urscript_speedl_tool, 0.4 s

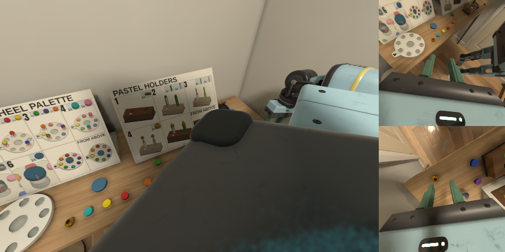R 338 451 429, -14 99 -9, -97 -15 -18, 37. L -448 298 -125, 39 63 67, 87 -2 -49, 34. Base. Head -54 46. Camera 547, 0 72 70, 100 0 0

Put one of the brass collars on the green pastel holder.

speedl(in_tool([-0.003, -0.046, 0.070, 0.35, -0.09, -0.40]), a=5) # right
rq_move(170) # right
speedl(in_tool([0.000, 0.000, 0.000, 0.00, 0.00, 0.00]), a=5) # left
rq_move(177) # left
set_base([0.000, 0.000, 0.000])
set_head([0.00, 0.00])
